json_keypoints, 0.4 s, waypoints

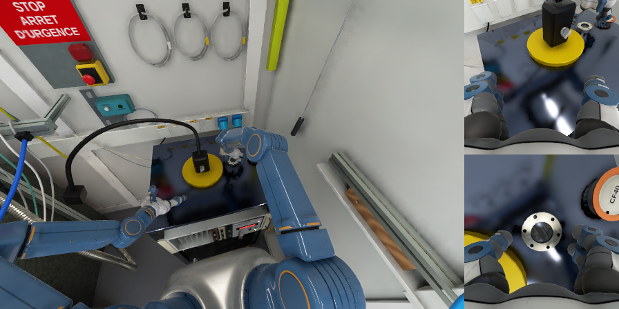R 660 -183 47, 24 -22 -95, -57 -82 4, 81, tips 0 -52 116, 16 50 117, -16 52 117. L 458 160 132, 76 -41 -50, -48 -88 0, 115, tips 0 72 116, 15 -71 117, -15 -71 117. Camera 56 -20 787, 64 -17 -75, -26 -97 0
{"right": {"points": [631.0, -157.0, 161.0, 688.4, -142.0, 45.2, 630.6, -224.2, 49.6], "thumb": [0.0, -52.5, 115.6], "index": [15.6, 50.1, 116.9], "middle": [-15.6, 51.5, 117.3]}, "left": {"points": [367.0, 208.9, 192.4, 426.0, 100.4, 131.7, 490.3, 218.6, 132.1], "thumb": [0.0, 71.8, 115.6], "index": [14.8, -70.8, 117.1], "middle": [-15.1, -70.7, 117.0]}}

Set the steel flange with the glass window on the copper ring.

{"right": {"points": [636.6, -161.3, 140.1, 689.8, -152.3, 24.6, 640.6, -222.4, 28.3], "thumb": [0.0, -45.2, 113.6], "index": [15.6, 41.3, 113.8], "middle": [-15.6, 44.2, 116.3]}, "left": {"thumb": [0.0, 71.6, 115.4], "index": [14.8, -70.7, 117.2], "middle": [-15.1, -70.6, 117.1]}}
